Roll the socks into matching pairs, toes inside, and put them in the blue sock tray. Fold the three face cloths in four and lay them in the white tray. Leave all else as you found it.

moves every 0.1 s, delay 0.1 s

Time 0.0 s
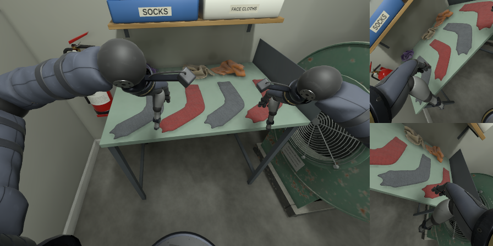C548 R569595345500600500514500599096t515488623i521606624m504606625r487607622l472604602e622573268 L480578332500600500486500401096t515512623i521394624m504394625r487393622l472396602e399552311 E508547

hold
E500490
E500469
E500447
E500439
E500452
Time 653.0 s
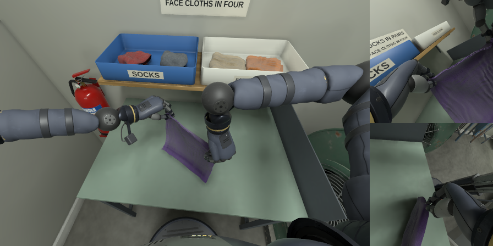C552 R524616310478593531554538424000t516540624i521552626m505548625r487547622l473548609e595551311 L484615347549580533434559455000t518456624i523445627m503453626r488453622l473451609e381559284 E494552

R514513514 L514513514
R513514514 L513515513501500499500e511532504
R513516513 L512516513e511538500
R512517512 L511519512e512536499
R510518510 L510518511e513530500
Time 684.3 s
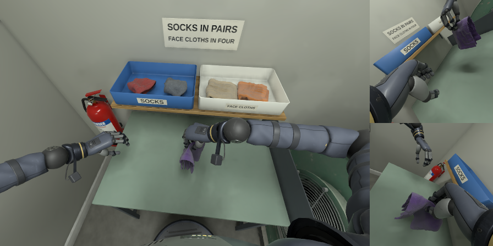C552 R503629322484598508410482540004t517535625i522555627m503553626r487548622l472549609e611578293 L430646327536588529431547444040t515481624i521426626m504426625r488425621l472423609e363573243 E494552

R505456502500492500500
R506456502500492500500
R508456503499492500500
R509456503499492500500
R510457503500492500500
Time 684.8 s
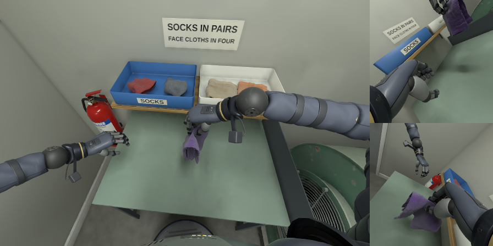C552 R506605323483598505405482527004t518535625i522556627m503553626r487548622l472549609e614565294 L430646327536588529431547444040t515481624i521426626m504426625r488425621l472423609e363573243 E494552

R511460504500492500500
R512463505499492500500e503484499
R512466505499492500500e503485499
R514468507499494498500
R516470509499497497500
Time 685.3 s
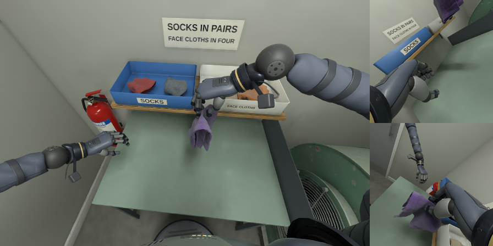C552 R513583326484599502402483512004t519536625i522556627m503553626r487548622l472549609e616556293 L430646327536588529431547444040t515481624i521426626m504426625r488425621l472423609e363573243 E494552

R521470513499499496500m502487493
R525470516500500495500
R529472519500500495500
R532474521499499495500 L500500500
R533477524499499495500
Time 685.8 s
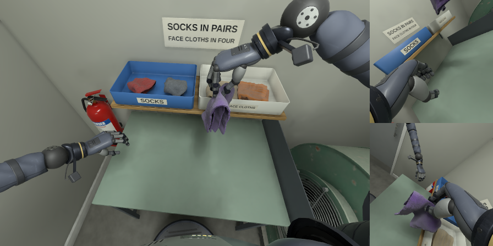C552 R527568335491600501401491511004t519535625i522556627m504553626r487548622l472549609e616551293 L429646327536588529431547444040t515481624i521426626m504426625r488425621l472423609e363573243 E494552

R532480526499499495500
R531486526499500495500e495489505
R529490527500500494500
R528495528500500491500
R526500531499500489500
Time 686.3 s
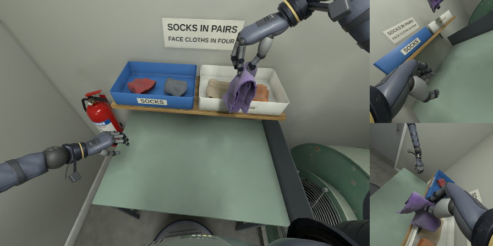C552 R544561349502600500401502510004t519535625i522555627m505552626r487548622l472549609e613547296 L429646327536588529431547444040t515481624i521426626m504426625r488425621l472423609e363573243 E494552

R525501535499500487500
R525502538499500487500
R524502538499500487500
R522503538499500487500
R519503536499500486500
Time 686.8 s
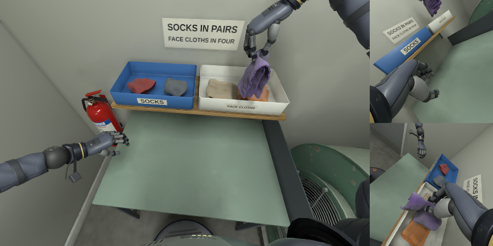C552 R557562367521598497403521510004t519535626i522555627m505552626r487548622l472549609e601541306 L429646327536588529431547444040t515481624i521426626m504426625r488425621l472423609e363573243 E494552

R516504532499500486500e466483517
R512507527500500486500i497474488
R509510523500500485500
R506515520499500484500
R505519517499500485500
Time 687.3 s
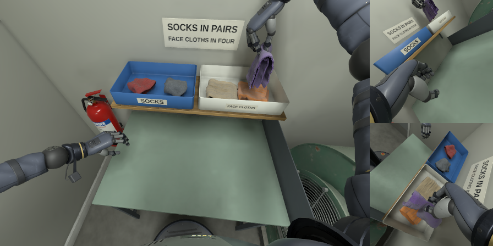C552 R565566382545589495411545509002t519535625i521554627m505551625r487548622l472549609e583535315 L429646327536588529431547444040t515481624i521426626m504426625r488425621l472423609e363573243 E494552

R503518512500500488500
R501513507500499491500
R500506503
hold
hold
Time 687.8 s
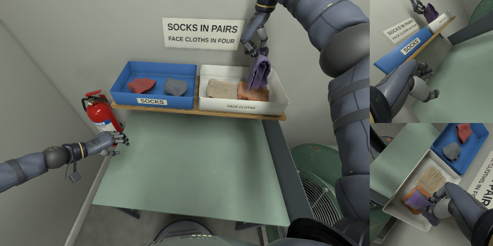C552 R567572386558581494419558508002t519535625i521554627m505551625r487548622l472549609e576536317 L429646327536588529431547444040t515481624i521426626m504426625r488425621l472423609e363573243 E494552

hold
hold
R500500500
hold
hold
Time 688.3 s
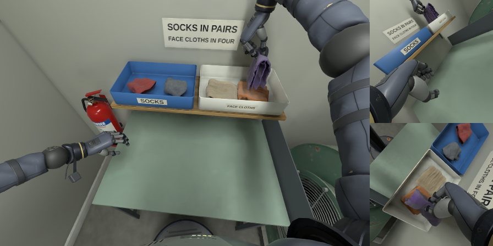C552 R567572386558581495419558508002t519535625i521554627m505551625r487548622l472549609e576536317 L429646327536588529431547444040t515481624i521426626m504426625r488425621l472423609e363573243 E494552

hold
hold
hold
hold
hold
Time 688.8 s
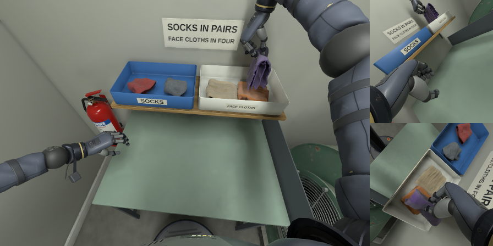C552 R567572386558581495419558508002t519535625i521554627m505551625r487548622l472549609e576536317 L429646327536588529431547444040t515481624i521426626m504426625r488425621l472423609e363573243 E494552

hold
hold
hold
hold
hold
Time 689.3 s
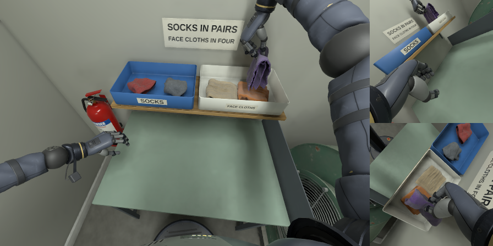C552 R567572386558581495419558508002t519535625i521554627m505551625r487548622l472549609e576536317 L429646327536588529431547444040t515481624i521426626m504426625r488425621l472423609e363573243 E494552

hold
hold
hold
hold
hold
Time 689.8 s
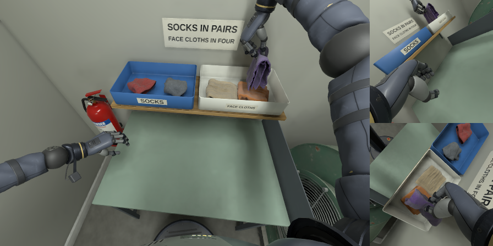C552 R567572386558581495419558508002t519535625i521554627m505551625r487548622l472549609e576536317 L429646327536588529431547444040t515481624i521426626m504426625r488425621l472423609e363573243 E494552

hold
hold
hold
R502503499500500499500
R504506498
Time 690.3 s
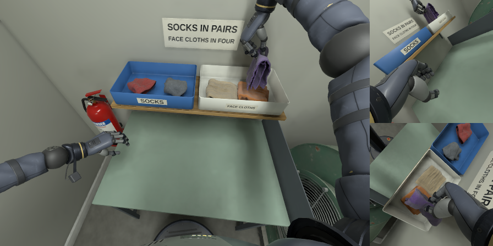C552 R567572386558581495419559508002t519535625i521554627m505551625r487548622l472549609e577537317 L429646327536588529431547444040t515481624i521426626m504426625r488425621l472423609e363573243 E494552

R506510497500501498500
R506512497500501498500
R504514498500500498500
R501514499500500498500
R498514500499500498500
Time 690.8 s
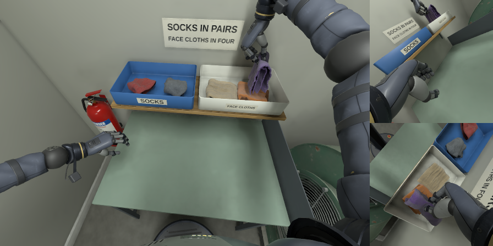C552 R569578385561579495421561508002t519535625i521554627m505551625r487548622l472549609e581540316 L429646327536588529431547444040t515481624i521426626m504426625r488425621l472423609e363573243 E494552

R495513500499500498500
R492511500500500498500
R491508501500500498500
R489506501500500498500
R487504501500500498500
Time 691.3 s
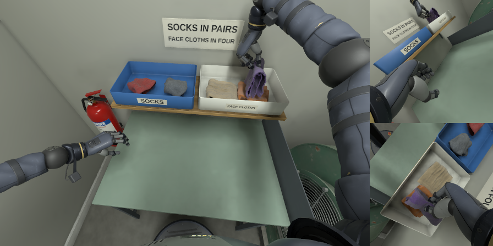C552 R566584385563577494423564508002t519535625i521554627m505551625r487548622l472549609e579543317 L429646327536588529431547444040t515481624i521426626m504426625r488425621l472423609e363573243 E494552

R487502501
R490501501500500499500
R495500500500500499500
hold
hold
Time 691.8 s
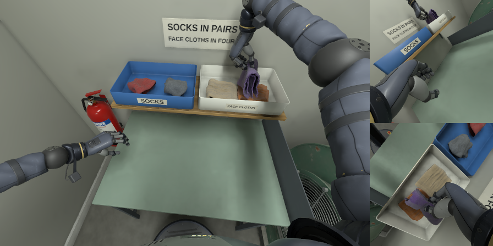C552 R561585386565576494425565508002t519535625i521554627m505551625r487548622l472549609e576543318 L430646327536588529431547444040t515481624i521426626m504426625r488425621l472423609e363573243 E494552

hold
hold
hold
hold
hold
